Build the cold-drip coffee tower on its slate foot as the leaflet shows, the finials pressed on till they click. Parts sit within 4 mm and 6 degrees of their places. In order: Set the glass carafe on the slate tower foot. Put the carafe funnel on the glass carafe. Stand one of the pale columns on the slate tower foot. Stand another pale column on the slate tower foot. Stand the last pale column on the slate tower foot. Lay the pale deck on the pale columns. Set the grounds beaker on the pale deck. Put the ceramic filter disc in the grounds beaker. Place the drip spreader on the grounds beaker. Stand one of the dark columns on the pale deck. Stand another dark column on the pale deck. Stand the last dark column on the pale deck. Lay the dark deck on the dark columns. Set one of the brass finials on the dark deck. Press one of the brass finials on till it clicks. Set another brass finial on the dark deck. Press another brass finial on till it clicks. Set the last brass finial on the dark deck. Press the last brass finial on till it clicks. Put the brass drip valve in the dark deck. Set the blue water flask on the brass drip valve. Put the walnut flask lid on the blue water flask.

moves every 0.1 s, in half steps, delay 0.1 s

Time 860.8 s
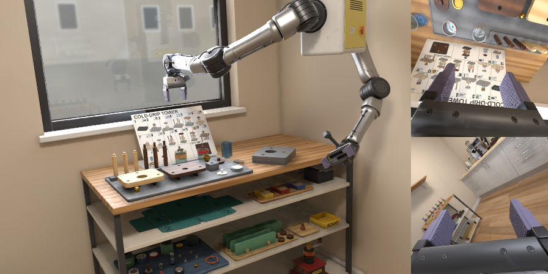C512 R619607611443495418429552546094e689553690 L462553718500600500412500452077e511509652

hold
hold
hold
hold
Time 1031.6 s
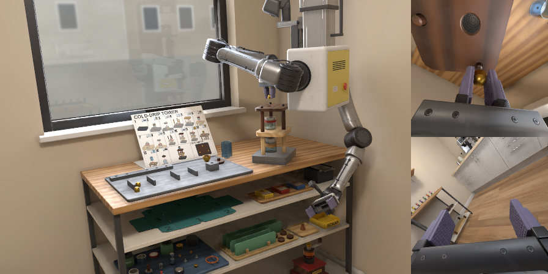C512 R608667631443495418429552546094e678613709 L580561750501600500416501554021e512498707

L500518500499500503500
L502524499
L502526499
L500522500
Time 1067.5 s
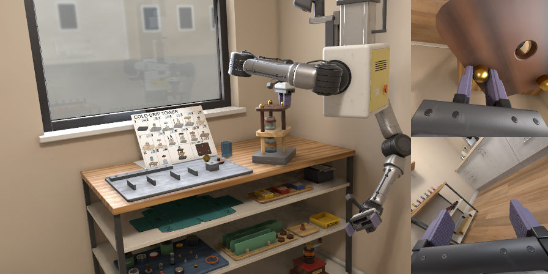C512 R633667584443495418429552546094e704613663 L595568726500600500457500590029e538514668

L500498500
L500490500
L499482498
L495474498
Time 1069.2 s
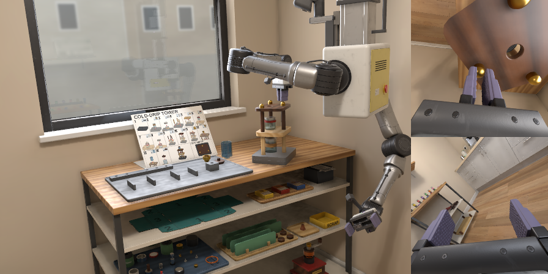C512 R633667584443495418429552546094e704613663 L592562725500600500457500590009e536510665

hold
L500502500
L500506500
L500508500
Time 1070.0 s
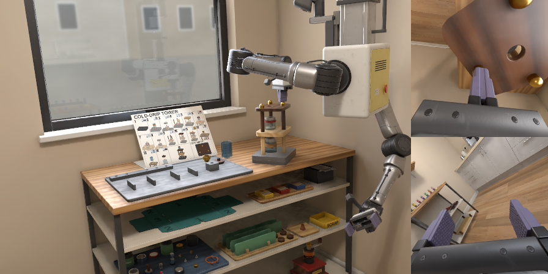C512 R633667584443495418429552546094e704613663 L592564725500600501457499590000e536511665

L500528496
L500530496
hold
hold
L500520496
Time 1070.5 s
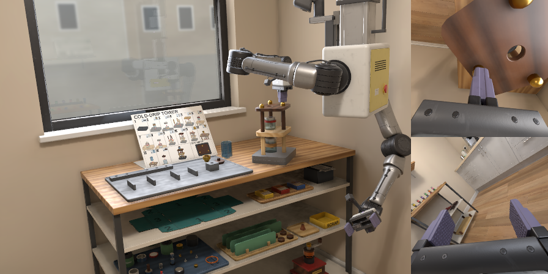C512 R633667585443495418429552546094e704613663 L592564725500600501457499590000e536511665

L500506496498500501540
L498480494500500500540
L491454495500500500540
L467446495500500500540
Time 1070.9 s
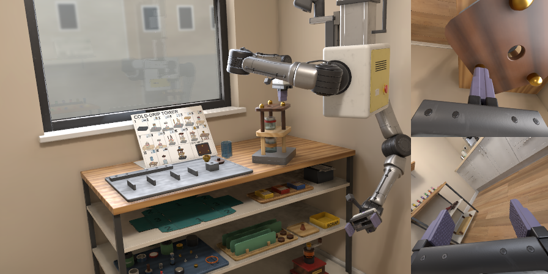C512 R634667584443495418429552546094e704614663 L591561724500600501457500590000e536511664

L442458492500498500540
L418478487500498500540e469490448
L400498485500498500540
L393516483500498500533
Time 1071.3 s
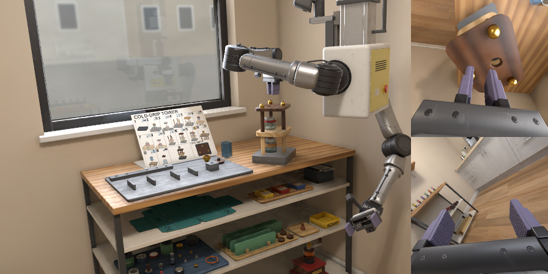C512 R633666584443495418429552546094e704614663 L574554722500600501456500590031e529507653

L393524483
L393530485
L395534484500498500500
L395536484e478524455
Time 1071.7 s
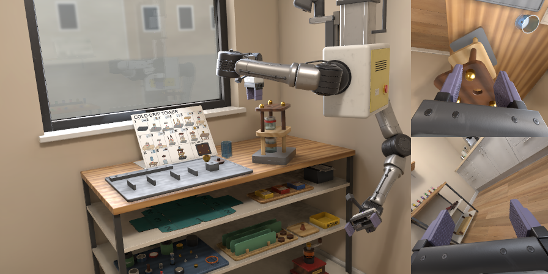C512 R633666584443495418429552546094e704614663 L551560718501600501455500589055e522514641

L395536484500498500500e483520460
L397538483
L397540483501498502500
L400546485
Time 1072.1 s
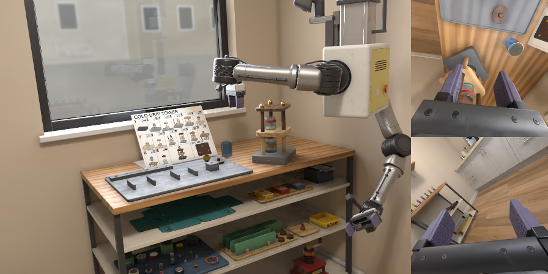C512 R633667584443495418429552546094e704613663 L531567715501600501455500589055e519518635

L405554487500498500500
L409562487500498500500
L415568489e498532494
L424578489501498502500e499536503
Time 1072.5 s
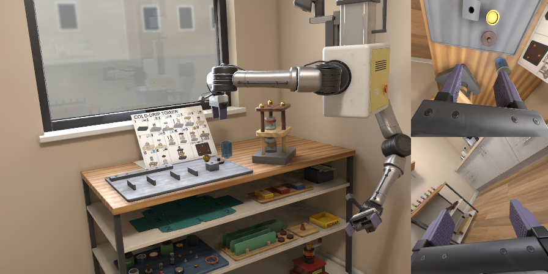C512 R633667584443495418429552546094e704613663 L511579712501600500453500588055e518525631

L433586492e501546508
L447596493e504554509
L461598495e506552515
L476590500500498500500e510546518
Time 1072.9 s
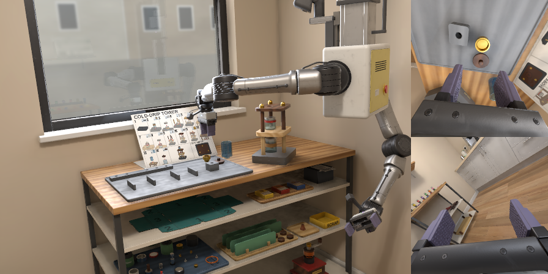C512 R633666584443495418429552546094e704614663 L497598710501600501453500588055e518535632

L487578501e509540520
L496554502
L500532500
L500514500
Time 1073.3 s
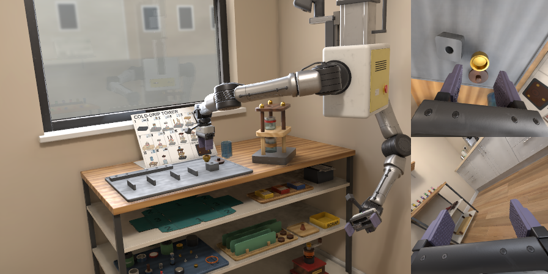C512 R634666584443495418429552546094e704614663 L494614709501600500452500588055e520544635

hold
hold
hold
L500510500
L500522500
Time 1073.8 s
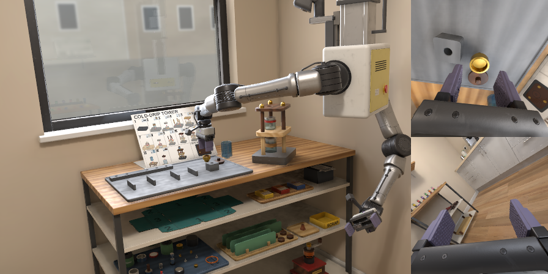C512 R633667584443495418429552546094e704614663 L494614709501600501452500588055e520545635

L500538500498502501500
L500546500
L501540502501500502500
L500526500
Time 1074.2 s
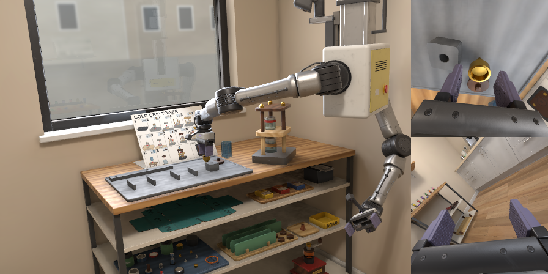C512 R633667584443495418429552546094e704614663 L494621709501600500453501588055e521549637

L500512500
hold
hold
L500500500500500500460
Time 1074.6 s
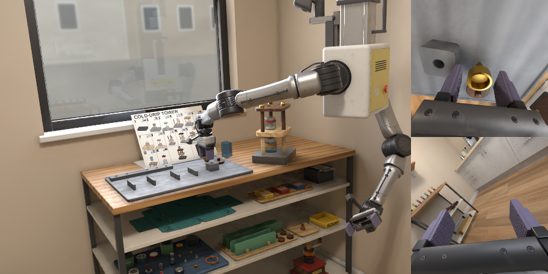C512 R633667584443495418429552546094e704614663 L494625710500600500453500588055e522551638

L500500500498500501460
L500500500500500500460
L500500500500500500500
hold
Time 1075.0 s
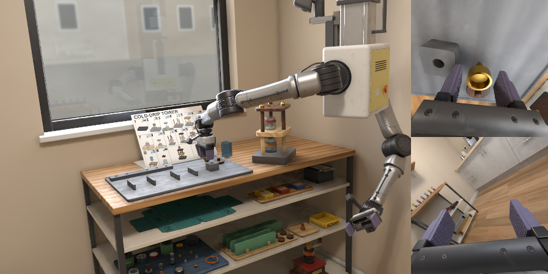C512 R633667584443495418429552546094e704614663 L494625710500600500453500588049e522551638

L500500500500500500460
L500500500500500500460
hold
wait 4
L500490500
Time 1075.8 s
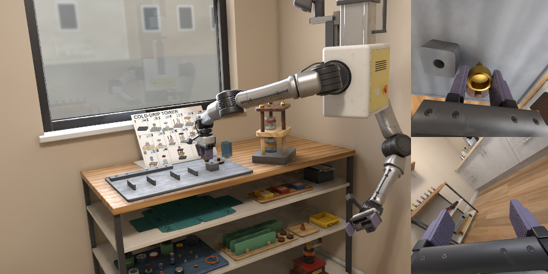C512 R633667584443495418429552546094e704614663 L494625710500600500453500588037e522551638

L501476502
L505456507
L513442514500498500500e493464499
L522434525500496500500e496460506
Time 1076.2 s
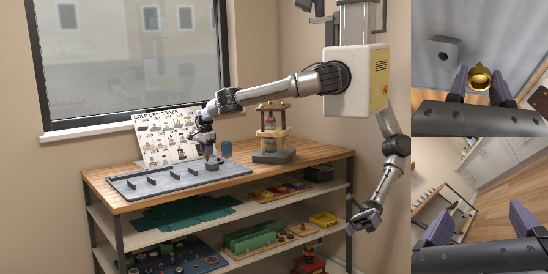C512 R633667584443495418429552546094e704614663 L495619710500600500452500588037e521549637

L532438534e500466520
L531454532500498500500
L526466526500496500500
L523470523
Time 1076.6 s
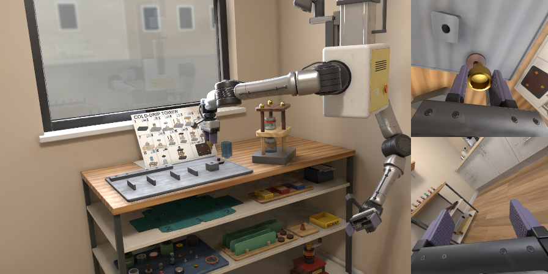C512 R633667584443495418429552546094e704614663 L501607717499600500450500587037e521541640

L527466527499496498500
L539454535
L553442542502494499500
L563432545500494500500e512458532
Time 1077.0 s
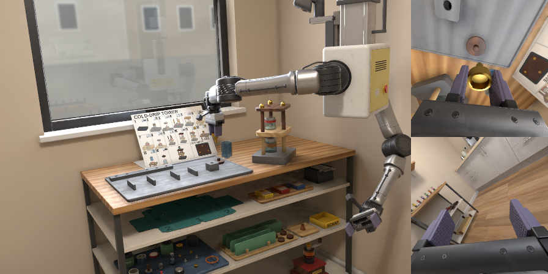C512 R633667584443495418429552546094e704614663 L509598723500600500448500585037e522538644

L568428541500492500500
L573426538500492500500
L576430530499494498500
L580430524499494498500
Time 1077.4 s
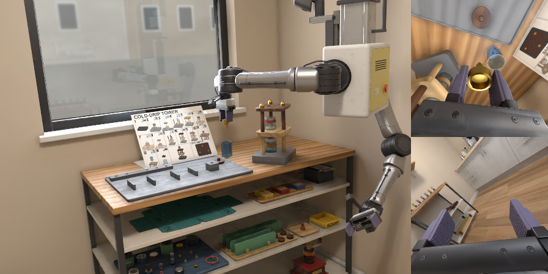C512 R633667584443495418429552546094e703613663 L524583732500600500443500582037e524529650

L582430519502494499500
L584432514500494500500e515456520
L584436507500494500500e516452517
L579440501499494498500
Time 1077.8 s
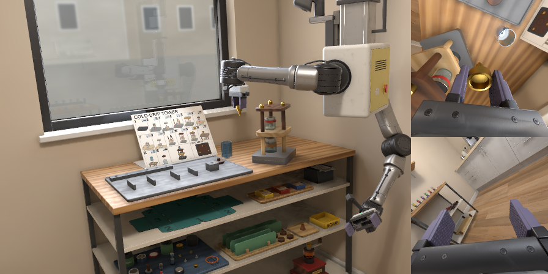C512 R633667584443495418429552546094e704613663 L542568736500600500439500579037e527521655

L570448496499494498500
L556460498
L542470497500498500500
L541472495
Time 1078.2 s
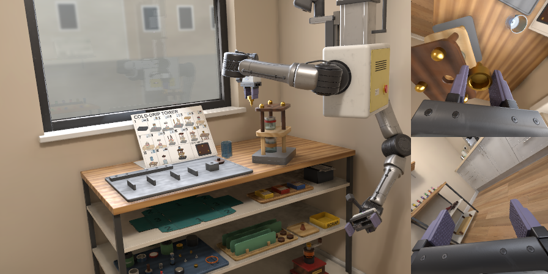C512 R634667584443495418429552546094e704614663 L556558735500600500436500577037e530513657

L549470492500496500500
L561470491500494500500
L572472491e517474514
L564492492499496498500e515484515
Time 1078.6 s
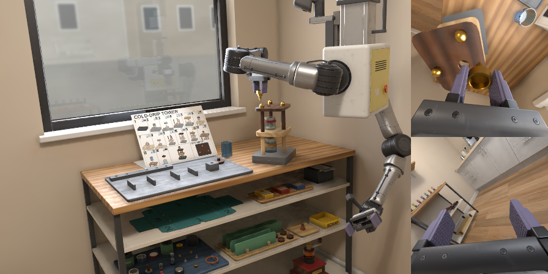C512 R633667584443495418429552546094e704614663 L570550733500600501434500575037e533508660

L548512495
L527522497
L512522497
L502514499
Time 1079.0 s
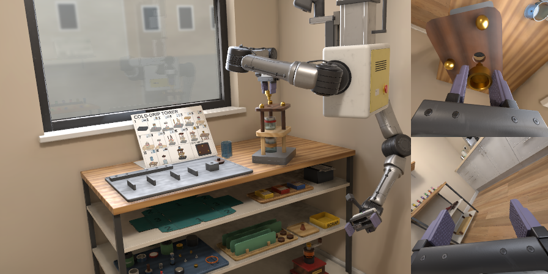C512 R634667584443495418429552546094e704614663 L577553732501600500433500574037e535508662

hold
hold
hold
L500510500501500502500
L501520502
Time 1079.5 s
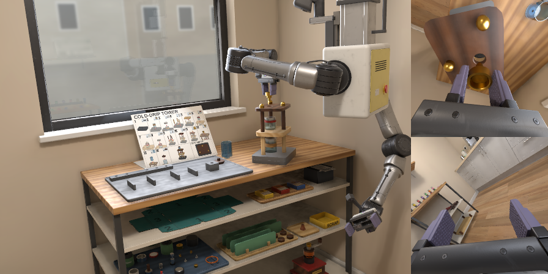C512 R633667584443495418429552546094e704614663 L577555732501600500433500574037e534509662

L503530501
L503536501
L500540500
L500538500
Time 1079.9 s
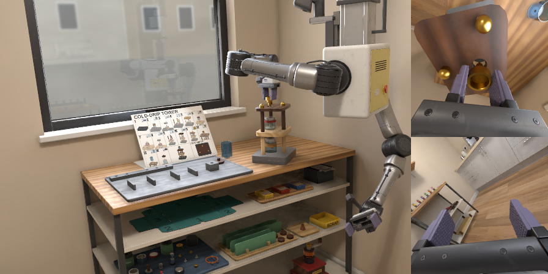C512 R633667584443495418429552546094e704614663 L577562733500600501433500574037e534512663

L500532500
L500524500
L500512500
hold
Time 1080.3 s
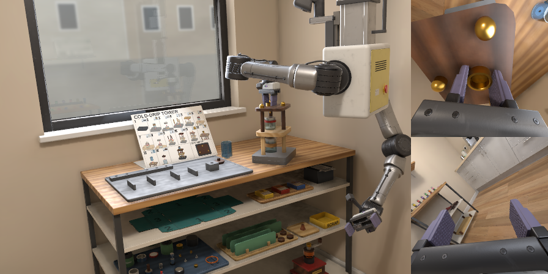C512 R633667584443495418429552546094e704614663 L577568733500600501433500574037e534517663

hold
L500502500500500500512
hold
hold
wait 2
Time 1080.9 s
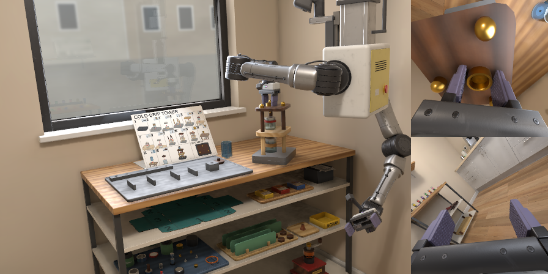C512 R633667584443495418429552546094e704614663 L577568733500600500433500574048e534517663

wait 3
L500490500e503486501
L498478501500498500527
L496460502
L490450502500496500500
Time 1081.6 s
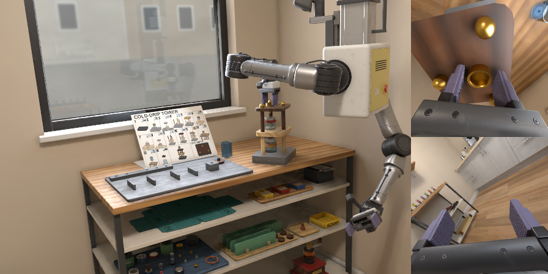C512 R634666584443495418429552546094e704613663 L577566733500600501432500574049e534515663

L475452507502490499500
L456468510505482496500
L439488515506474493500
L425506519508470492500
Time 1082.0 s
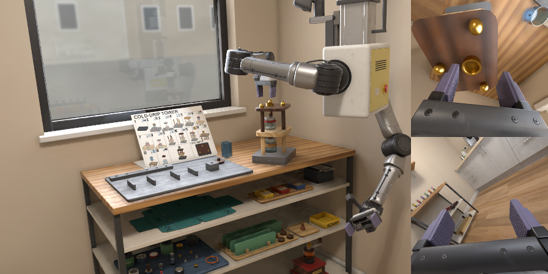C512 R633667584443495418429552546094e704613663 L572557734501600502427499568069e533511661

L420522522508468494500e482520479
L418532522510466493500e483524481
L416536523510466493500e485524480
L416540523511466495500e487530486
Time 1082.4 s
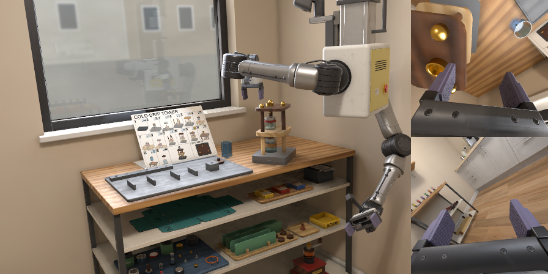C512 R633667584443495418429552546094e704613663 L555561739505599509413500549076e529515656

L418548522510466498500
L420556522510466498500
L426568521510470498500
L434578520510472498500
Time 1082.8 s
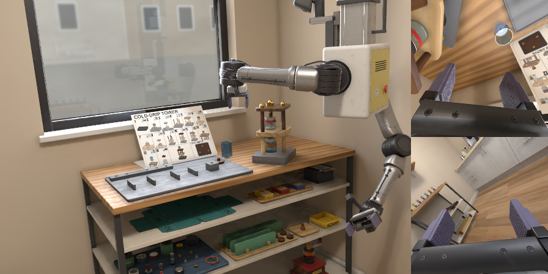C512 R633666584443495418429552546094e704614663 L537571743505598518403500525076e527523654

L446588517508476499500e502548504
L458594514506482499500e506550508
L469598509504488500500e508554508
L479596507504492500500e510554509
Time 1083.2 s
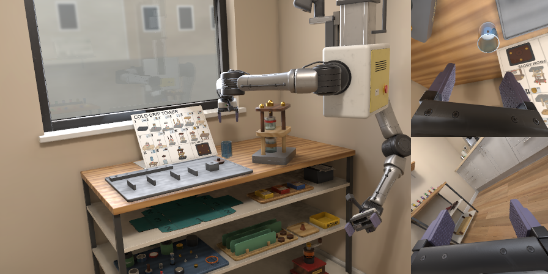C512 R633667584443495418429552546094e704614663 L524589747503597524400501507076e527534655

L489584505503494501500
L495568504
L499548503
L498530501
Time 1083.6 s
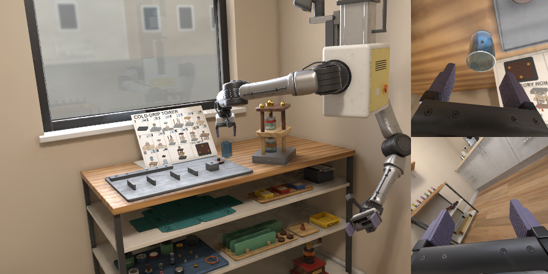C512 R633667584443495418429552546094e704613663 L521608748502597526400501503076e530545657

L500514500
hold
hold
hold
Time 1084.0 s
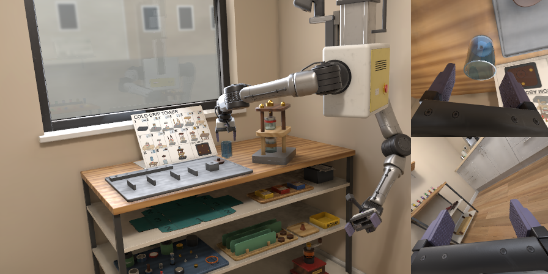C512 R633667584443495418429552546094e704613663 L521612748501597526400501503076e530547657

L499508503
L498522505
L500538511
L501548513
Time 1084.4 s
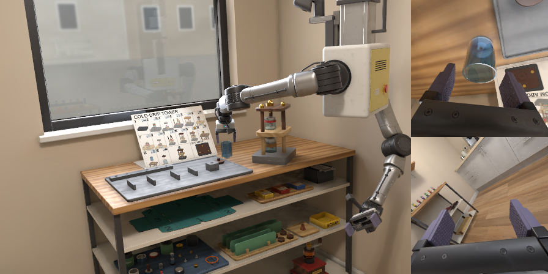C512 R633667584443495418429552546094e704613663 L521615749501597526400501503076e531549658

L500542511501498502500
L501528506
L499514503
hold
